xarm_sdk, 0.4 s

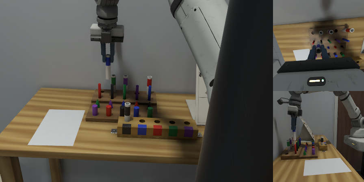R 687 273 182, 12 -1 -99, -6 -100 0, 17. Base. Camera -177 219 463, 90 -6 -43, -4 -100 4
arm.set_servo_cartesian([686.6, 273.4, 181.6, -179.9, -6.9, -3.3])
arm.set_gripper_position(133)
base.move(0.0, 0.0, 0.0)

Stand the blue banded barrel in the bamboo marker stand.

arm.set_servo_cartesian([598.0, 218.4, 180.2, -180.1, -6.6, -3.3])
arm.set_gripper_position(2)
